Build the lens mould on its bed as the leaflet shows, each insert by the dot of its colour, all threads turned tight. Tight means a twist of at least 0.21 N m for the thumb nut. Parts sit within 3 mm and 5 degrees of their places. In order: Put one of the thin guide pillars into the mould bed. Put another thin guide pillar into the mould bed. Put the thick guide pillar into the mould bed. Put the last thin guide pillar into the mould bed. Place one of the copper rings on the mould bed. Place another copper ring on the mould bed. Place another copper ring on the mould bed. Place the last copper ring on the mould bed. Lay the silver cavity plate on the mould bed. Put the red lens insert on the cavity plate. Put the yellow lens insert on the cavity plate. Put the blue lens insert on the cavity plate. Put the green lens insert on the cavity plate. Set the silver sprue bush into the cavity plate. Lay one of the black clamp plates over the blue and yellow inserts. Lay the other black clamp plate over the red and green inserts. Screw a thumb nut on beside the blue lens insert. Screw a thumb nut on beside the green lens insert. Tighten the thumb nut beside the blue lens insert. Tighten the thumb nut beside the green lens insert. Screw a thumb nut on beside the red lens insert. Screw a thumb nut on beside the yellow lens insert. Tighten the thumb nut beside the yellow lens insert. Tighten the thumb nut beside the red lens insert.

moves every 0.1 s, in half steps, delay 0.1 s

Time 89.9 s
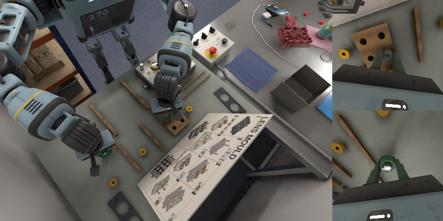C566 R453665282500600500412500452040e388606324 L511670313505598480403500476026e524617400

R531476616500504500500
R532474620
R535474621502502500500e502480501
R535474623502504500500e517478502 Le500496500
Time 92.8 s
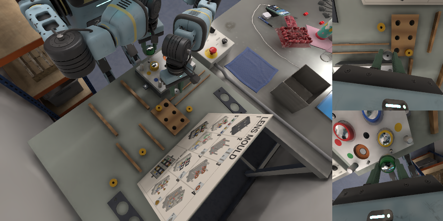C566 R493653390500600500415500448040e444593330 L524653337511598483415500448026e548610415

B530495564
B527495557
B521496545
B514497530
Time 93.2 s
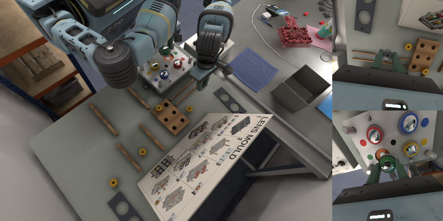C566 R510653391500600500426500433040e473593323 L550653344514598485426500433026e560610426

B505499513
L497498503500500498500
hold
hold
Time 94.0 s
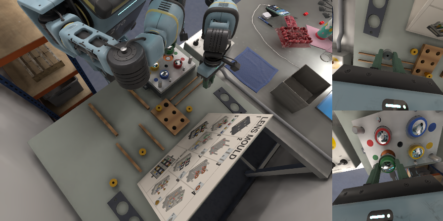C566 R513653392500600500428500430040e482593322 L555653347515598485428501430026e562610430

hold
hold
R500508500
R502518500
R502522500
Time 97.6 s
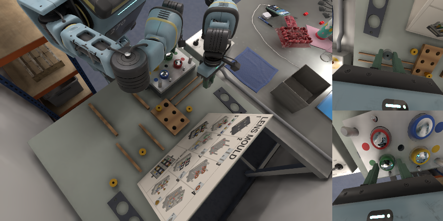C566 R513660391501600499427500432056e482596321 L555653347515598485428501430026e562610430

R480466425500542500500
R475488401500556502500
R471502384500564502500e405498428
R467506378500568500500e396504432 L495498503
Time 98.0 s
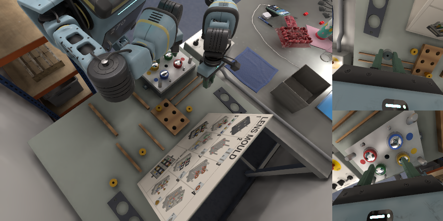C566 R509653376500600499410500456074e470593310 L555653347515598485428501430026e563610430

R467506376500568498500e389508440 L482496512
R467508376500568500500e387512448 L463494527
R467508376500570500500e395512463 L439490545
R465510379500570500500e399516472 L417490558
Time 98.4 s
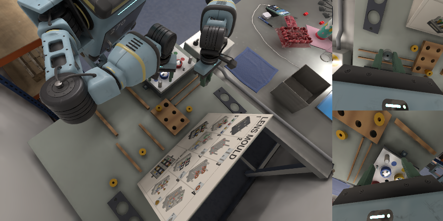C566 R502654349500600499400500507074e446594296 L551653350515598485428501430026e564610432

R467508378500568500500e405514481 L403486570
R467508376500568500500e411512488 L396486574500500502500
R467506374500570500500 L394486574e500486500
R469506378498568500500 L405490567e497468495
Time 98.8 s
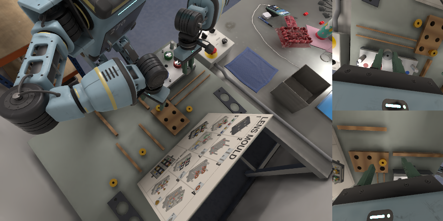C566 R495656322499600500418500557074e424598292 L530650364515598485428500430026e566610435

R467508378498568500500 L423500555e496474493
R467508376500570500500 L444514540e496496491
R469508376500570500500 L468530522e496514493
R469510378500568500500 L486538509e502520500
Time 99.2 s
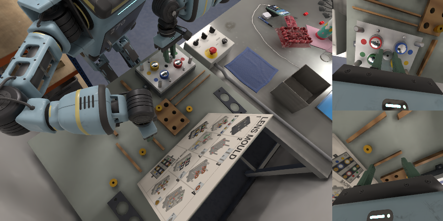C566 R488658295499600500458499591074e411600291 L513650376515598485428500430026e564606433

R469508378498568500500 L497526503500502502500
R467508378498568500500 L498512500
R469506376500568500500 L500504500500500500500
R469508378500568500500
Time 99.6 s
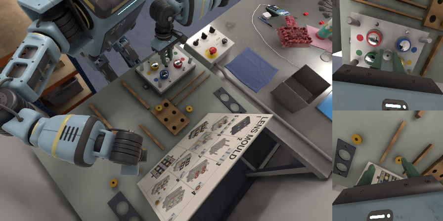C566 R481660267499600501509499600074e408602291 L512656377514598485428500431026e564609433

R473508383498566499500
R474508389498562499500
R478506405498554500500
R485508427498540500500
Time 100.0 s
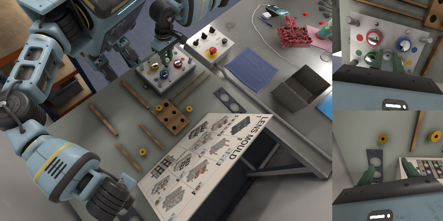C566 R474661241500600501557499582074e416604291 L511656377514598485428500431026e564609433

R494516456498524500500
R499520480498510500500
R503518493
R504510499
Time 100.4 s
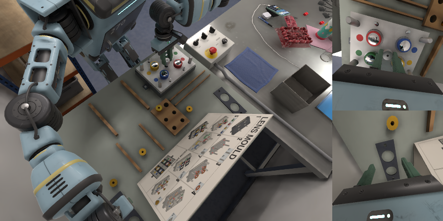C566 R472665230500600501573500568074e425606291 L512656377514598485428500431026e564609433

hold
R502502500
hold
hold
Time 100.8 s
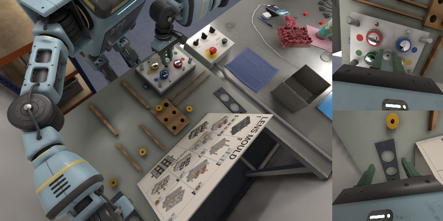C566 R472666230500600501573500569074e425607291 L512656377514598485428500431026e564609433

hold
R500508502 L498506500
R500520502 L499514502500500498500
R500536502 L499516502
R500544502498502499500 L500516500
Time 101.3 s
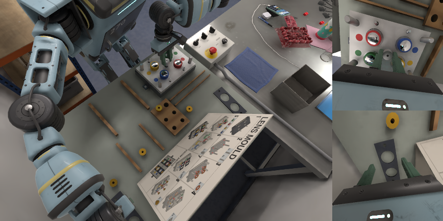C566 R472668230500600501573500569074e425607291 L511658378515598485428500431026e564610433

R500540502 L500520500
R500530500 L500522500
R502516501 L500514500
hold
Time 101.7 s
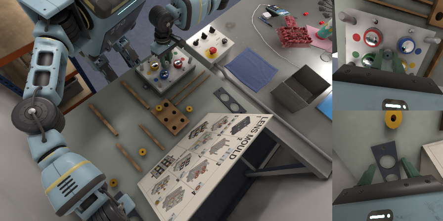C566 R472677231500600500573500568074e424611291 L511662378515598485428501431026e564613433

R500500500
R498500499500500500473
hold
R500500500
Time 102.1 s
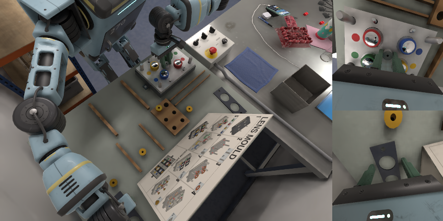C566 R472677231500600500573500568074e424611291 L511663377515598485428500431026e564613433

hold
hold
hold
L500502500500500500510
hold
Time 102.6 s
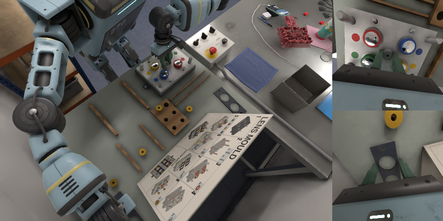C566 R472677231500600500573500568057e424611291 L511663377515598485428500431026e564613433

hold
hold
R500490500 L500492500
R500476500 L504476499
R500446500e496470499 L516460498500500500538
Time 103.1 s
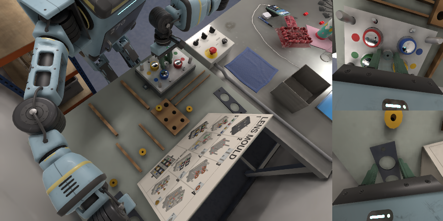C566 R472677231500600500573500568057e424611291 L511662377515598485428500431036e564613433

R500414500 L538450497500498502500
R500388500 L567452495503498503500
R500376502 L597466492505498505500
R499378504 L617480489505496505500
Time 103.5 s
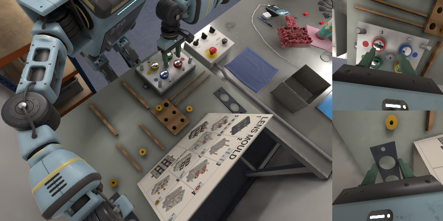C566 R472660231500600500573500568057e423603291 L520653377514598486428500430073e567608438

R497392507 L627492489505496505500
R485416516 L629506488505498505500e516502543
R468448532 L626518487506498507500e512504532
R461476552502494500500 L622526488507496504500
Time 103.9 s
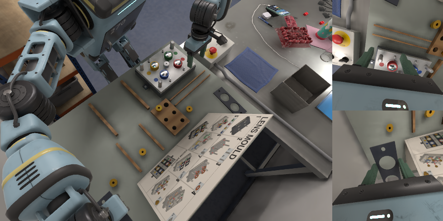C566 R471637232500600499573500568057e423594292 L547650374509599490430500429074e572608450

R469492569502482500500 L622530488505496505500
R495498583500464500500e430504508 L622532488505498505500
R527500598500442500500 L623536490505498505500
R548500608500428500500 L617534489505496503500
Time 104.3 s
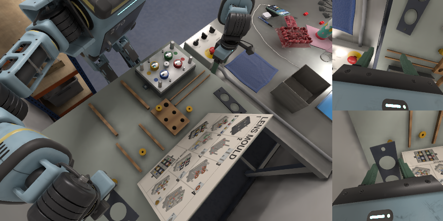C566 R465634247500600499563501578057e405595293 L574656372504600495432499427074e573611451

R552500609500424500500 L608532487505496503500
R555500610502424500500 L592526489505498503500
R558500616502420500500e520492497 L570520492
R561500621502416500500e530486497 L548514493502500500500
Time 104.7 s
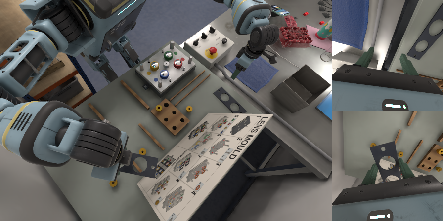C566 R475633270500600499513501599057e403595293 L597663370500600499433499425074e569613443

R562500623500414500500e540486497 L526508496
R562502623500414500500e555482497 L509504496
R561500621502416500500e564480500 L503500497
R561500621502416500500e572482502
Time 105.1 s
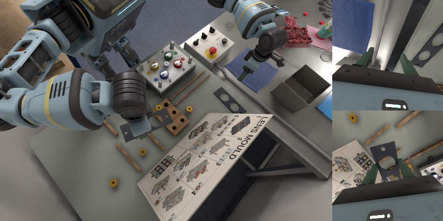C566 R488634296500600499452501588057e412592293 L604665369500600500433500425074e566613437

R562502623502416500500e583484505
R561500621502416500500e591480512
R559500622502416500500e594482517
R560500624502416500500e605484527
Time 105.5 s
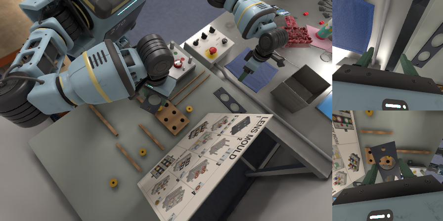C566 R500633322500600499409500542057e429588294 L605665369500600500433500425074e566613436

R559500622500418500500
R561498621500418500500
R559500620502416500500
R556504616502418500500e602500558
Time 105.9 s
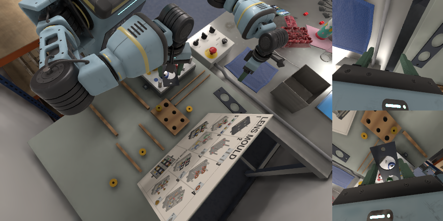C566 R513634348500600499402500480057e452585302 L604665369500600500433500425074e566613436

R553512611500424500500e595502564
R547528596500434500500e582514559
R535554572500450500500e562528545
R523568546502468500500e541538527 L500500500
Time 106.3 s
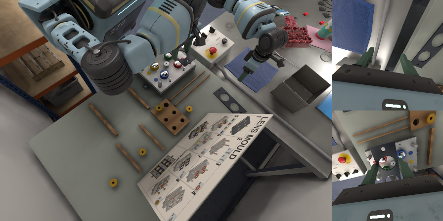C566 R524637372500600499429499430057e473587315 L604665369500600500433500425074e566613436

R511564522502482500500e523538511
R506546507e508524500
R500528500
R498512500
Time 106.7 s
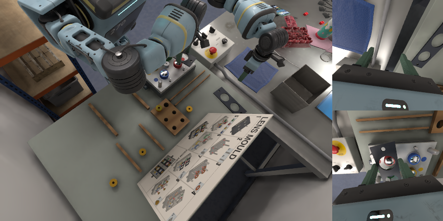C566 R528650379500600500441500419057e479593319 L605665369500600500433500425074e566613437

R500502498
hold
hold
hold
B499499497
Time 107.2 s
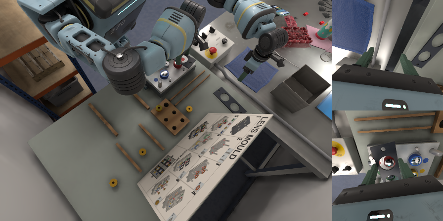C566 R528652379500600500441500419057e479594319 L604665369500600500433500425074e566613437

B495497484
R498498500 B490495466
B486492453
B484491450
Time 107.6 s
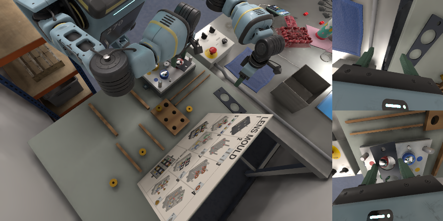C566 R521652374500600500436500423057e471594317 L597665359500600500428500430074e564613431

B486492456
B491495471
hold
hold
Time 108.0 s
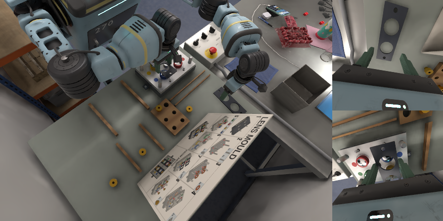C566 R506652366501600500428501431057e449594315 L580665343501600500421501439074e556613416

hold
hold
hold
hold
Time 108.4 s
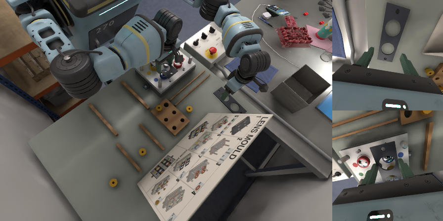C566 R508652366500600500428500431057e450594315 L582665343500600500421500438074e556613416

hold
R500508498 L501490498
R499518496 L500482498
R499522496500498500500 L500492498
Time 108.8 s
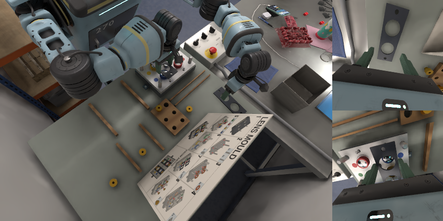C566 R507653366500600500428500431057e449595315 L582664343500600500421500438074e556612416

R500520498 L502508500
R500514500 L502512500
R500506500 L500510500
hold
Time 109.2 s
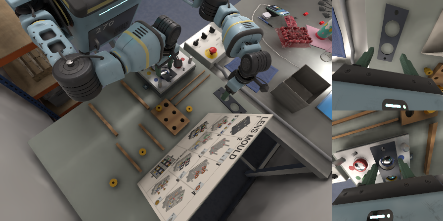C566 R507657366500600500428500430057e449597315 L582665343500600500421500438074e555612415

hold
L500500500
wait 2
R500506502503502503500 L500508500
R501512504504504507500 L500518500
R500514502503502505500 L500532500500500502500
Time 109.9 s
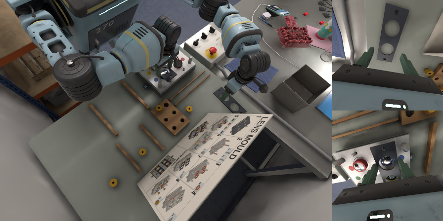C566 R507658366500600501428500431057e450598315 L582666343500600500421500438074e555613415

R500514500 L500540502
R498516500 L499538502
R500516500 L500526500500500500473
R500518500 L500514500
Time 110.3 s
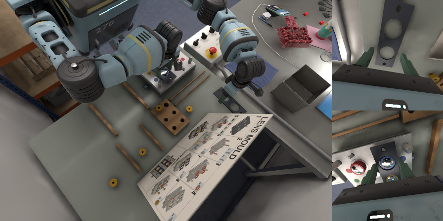C566 R507661366497600502427499431057e450600315 L582673343499600500421500438074e555617415

R500518500
R499512502
hold
R500500500
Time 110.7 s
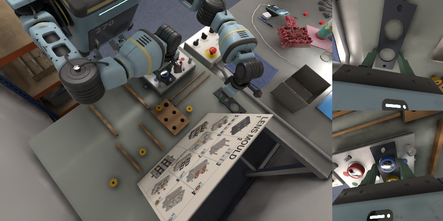C566 R507665366498600502427500431057e451602315 L582675343499600500421500438058e554618415

R501500498
hold
R500502500
hold
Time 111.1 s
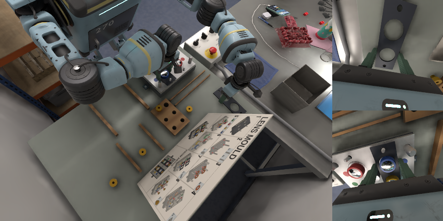C566 R507665366498600502427500431057e451602315 L582675343499600500421500438058e554618415

hold
R500498500
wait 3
R500500500500500500510
R500500500500500500508
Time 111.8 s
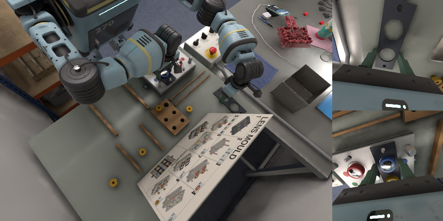C566 R507665366497600502427500431058e451602315 L582675343499600500421500438058e554618415

hold
hold
R500496500 L500496500
R500482500 L497482503
R500464498 L486466509
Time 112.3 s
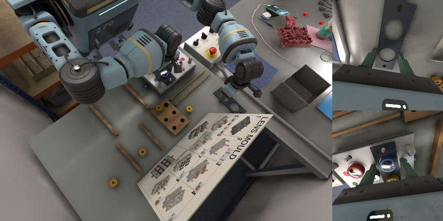C566 R507664366497600502427499431065e451602315 L581675343499600500421500438058e554618415

R497444495 L467456524500498498500
R494440483500500500478 L446452539
R489456462 L432448551498496500500
R483472438 L423446555e537484563
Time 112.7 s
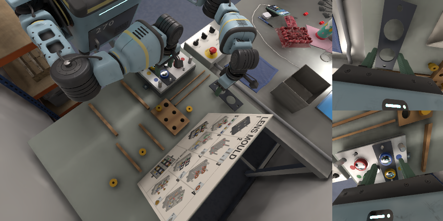C566 R507653363498600502427500431053e449597314 L573665349500600500422500437058e561616424

R477486411 L415444559500496502500e529480555
R472494389498500499500 L408444565502496501500e522484548
R469504378 L403450568500496500500e518486543
R469512378 L401460570500496500500e515488538
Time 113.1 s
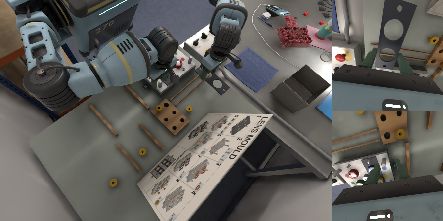C566 R502650342498600501427500431043e436596307 L554654363500600500424500435058e568613436

R469518378 L400476573500496502500e511496528
R471516377498498499500 L398486573500496502500e507482523
R469518378 L398496573500496502500e507476519
R469518378 L403498570500494502500e502480508
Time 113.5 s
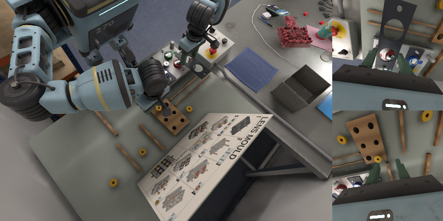C566 R496654315499600501428500431043e422600301 L532650378500600500426500433058e570610443

R469518378 L417504558e500492498
R470516382498500499500 L438508543
R474516399 L461522528
R481514420 L480530513500498500500
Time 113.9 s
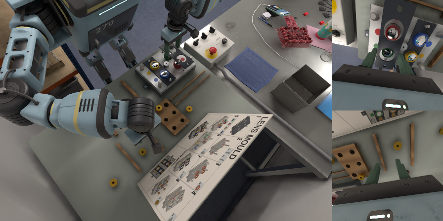C566 R489658289499600501428500431043e413602298 L516652390500600500428500431058e570608444

R490518449 L493524504
R494524475 L498512500
R498520492 L500504500
R500512498
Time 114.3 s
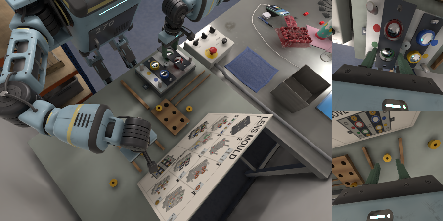C566 R487662279499600500428500431043e412605298 L515656391500600500428500430058e570611444

hold
R500502502
hold
R500500500
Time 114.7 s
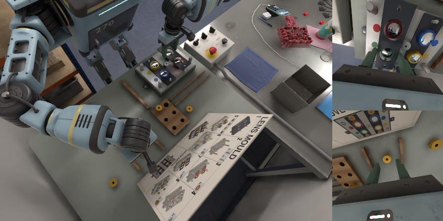C566 R487663280499600500428500431043e412606298 L515656391500600500428500430058e570611444

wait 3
R500508502 L500506498
R500518502 L500512498500502500500
R500534502500500498500 L500516500
R500542502 L500518500
